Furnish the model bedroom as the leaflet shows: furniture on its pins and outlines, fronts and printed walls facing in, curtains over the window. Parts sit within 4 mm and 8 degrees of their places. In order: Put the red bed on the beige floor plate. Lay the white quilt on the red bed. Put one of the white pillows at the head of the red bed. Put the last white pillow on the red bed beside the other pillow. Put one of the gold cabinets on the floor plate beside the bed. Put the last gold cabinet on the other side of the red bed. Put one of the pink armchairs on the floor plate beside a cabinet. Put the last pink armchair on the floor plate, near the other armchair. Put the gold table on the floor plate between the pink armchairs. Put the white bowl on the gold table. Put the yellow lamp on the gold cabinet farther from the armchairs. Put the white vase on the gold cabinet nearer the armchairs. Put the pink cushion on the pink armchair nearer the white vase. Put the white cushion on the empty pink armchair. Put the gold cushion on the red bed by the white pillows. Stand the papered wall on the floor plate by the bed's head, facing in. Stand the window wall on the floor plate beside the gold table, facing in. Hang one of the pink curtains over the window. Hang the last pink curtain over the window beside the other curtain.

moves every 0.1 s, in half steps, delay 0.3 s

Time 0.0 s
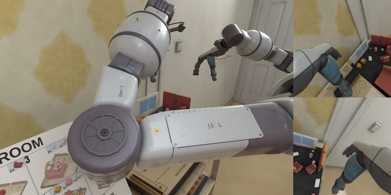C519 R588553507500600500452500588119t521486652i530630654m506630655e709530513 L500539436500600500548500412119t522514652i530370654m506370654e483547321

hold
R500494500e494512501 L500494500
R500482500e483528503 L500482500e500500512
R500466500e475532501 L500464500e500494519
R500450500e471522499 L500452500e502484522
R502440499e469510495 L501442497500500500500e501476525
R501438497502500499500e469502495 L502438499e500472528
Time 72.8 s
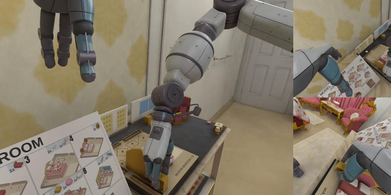C519 R516602362513599500448507415021t521529653i522588654m509553588e580474447 L467513333500600500564500423119t522514652i530370654m506370654e501493204

R497440568501470498500e553540559
R496456586501464498500
R493468598501458498500
R493478603502454497500
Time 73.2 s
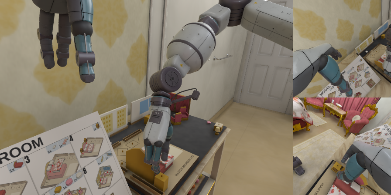C519 R515590367513599501454507411022t521529653i522588654m508555594e587472453 L466513332500600501564500423119t522514652i530370654m506370654e501493204

R493488607502452497500
R494494613504450498500
R495498615504450498500
R495502615504448498500
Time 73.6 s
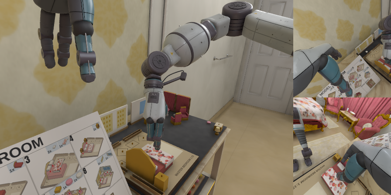C519 R514582385512599505480507402026t521526653i522589655m508555593e596482463 L466513333500600500564500423119t522514652i530370654m506370654e501493204

R494504617505448499500
R494504617505448499500
R495504618505448499500
R495504618505446499500e481504489
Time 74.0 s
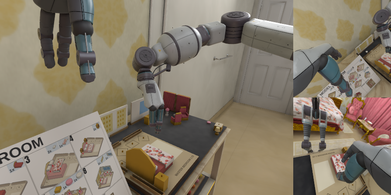C519 R513581408510599510515508401026t521526653i522589655m508555593e597490466 L466513333500600500564500423119t522514652i530370654m506370654e501493204

R495502618507448500500
R494504617507448500500
R495508615506448501500
R495514611504450500500
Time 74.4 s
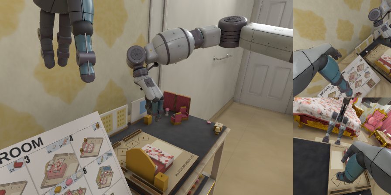C519 R511582432504599514549510413026t521526653i522589655m508555593e595494466 L466513333500600500564500423119t522514652i530370654m506370654e501493204

R496522605504454500500
R496532597506458501500
R496544586506462501500
R497554568504470500500
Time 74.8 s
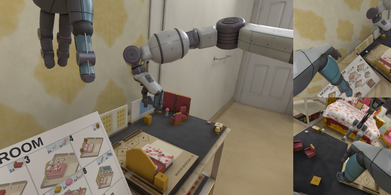C519 R510583456498599516576512436026t521526653i522589655m508555593e593496465 L466513333500600500564500423119t522514652i530370654m506370654e501493204

R498562543504480500500
R498554522504488500500
R500534507
R499510502
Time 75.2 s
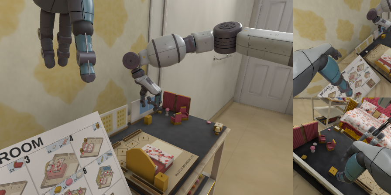C519 R509591473493599515590513457026t521526653i522589655m508555593e591501464 L466513333500600500564500423119t522514652i530370654m506370654e501493204

hold
hold
R498514499e493500496
R497528501
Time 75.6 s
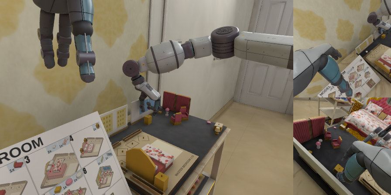C519 R509598476492598517592514462026t521526653i522589655m508555593e590505464 L466513333500600500564500423119t522514652i530370654m506370654e501493204

R497536501
R499534502
R500534500
R501530498
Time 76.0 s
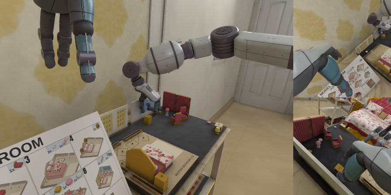C519 R509601476492598517592514462026t521526653i522589655m508555593e589506463 L466513333500600500564500423119t522514652i530370654m506370654e501493204

R500518500
hold
hold
Rt500502500i500499500
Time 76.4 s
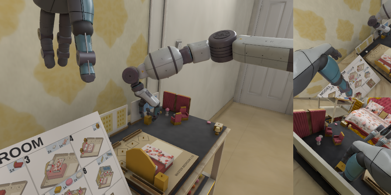C519 R509607476492598517592514462026t521526653i522589655m508555593e588510463 L466513333500600500564500423119t522514652i530370654m506370654e501493204

Rt500505500i500496500
hold
Rt500504500i500496500
Rt500503500i500496500
Rt500503500i500496500
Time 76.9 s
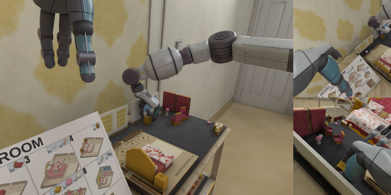C519 R509608476492598517592514462022t521529653i523587655m508555593e588511463 L466513333500600500564500423119t522514652i530370654m506370654e501493204

Rt500503500i500496500
Rt500503500i501496500
Rt500503500i501496500
Ri500497499
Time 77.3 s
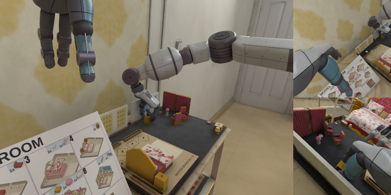C519 R509608476492598517592514462016t521532653i523583655m508555593e588511463 L466513333500600500564500423119t522514652i530370654m506370654e501493204

Rt501508498i501492498m500500497
Rt502514496i502486496m500499496
Rt501515496i502486496
Rt501515496i502485496m500500496
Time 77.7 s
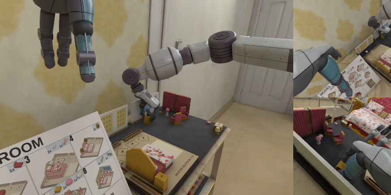C519 R509608476492598517592514462014t521534653i523581655m508555593e588511463 L466513333500600500564500423119t522514652i530370654m506370654e501493204

Rm500500496
Rm500500496
Rt503514497i502485496m500500496
hold
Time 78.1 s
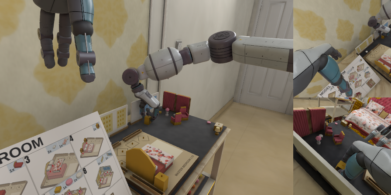C519 R509608476492598517592514462011t521536652i523580654m508554588e588511463 L466513333500600500564500423119t522514652i530370654m506370654e501493204

R498488496m500500496
R498464492500504500500
R493444477500512500500m500500496
R488434458500524500500
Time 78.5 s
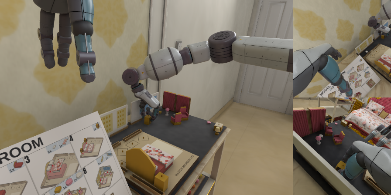C519 R509608476492598517592514462011t521536653i523580655m508554583e588511463 L466513333500600500564500423119t522514652i530370654m506370654e501493204

R479440437500534500500m500501498
R476446423500544500500
R471456411498550499500e487480487
R471462404497554501500
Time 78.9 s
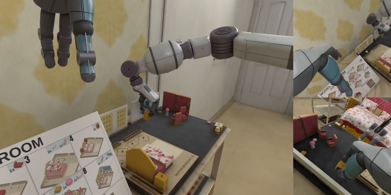C519 R507597470494598518587514452011t521536653i523580655m509554579e588506463 L466513333500600500564500423119t522514652i530370654m506370654e501493204

R468466400497556501500
R469466398497558501500
R468468397497560501500
R467468395497560501500
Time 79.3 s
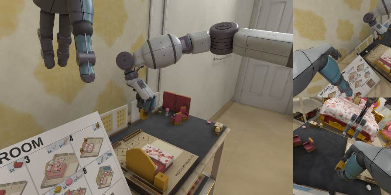C519 R502588452500598520565515426011t521536653i523580655m509555579e586501461 L466514333500600500564500423119t522514652i530370654m506370654e501493204

R466470396497558501500e495476492
R468472397497558501500e498468492
R468474400496558502500
R470480401498558503500
